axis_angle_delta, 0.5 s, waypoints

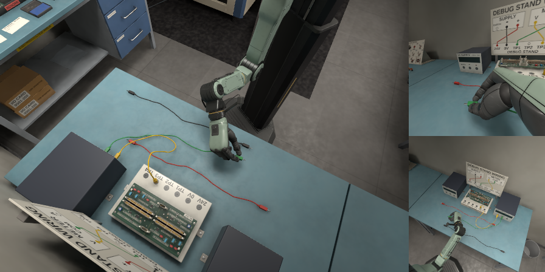R 438 348 65, -35 59 -73, 80 59 10, 0, tips 22 42 150, 21 69 151, 8 53 78, -13 51 70. Base. Camera 716 510 816, -26 -36 -90, -86 51 4

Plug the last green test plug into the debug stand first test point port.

position: 9.6 0.5 5.9; rotation: -0.52 -0.77 0.37 33.2; gripper: 0.0; thumb: 0.1 0.9 -0.2; index: 0.1 -0.8 -0.3; middle: 0.0 0.0 0.0; ring: 0.0 0.1 0.0
base: 0.0 0.0 0.0
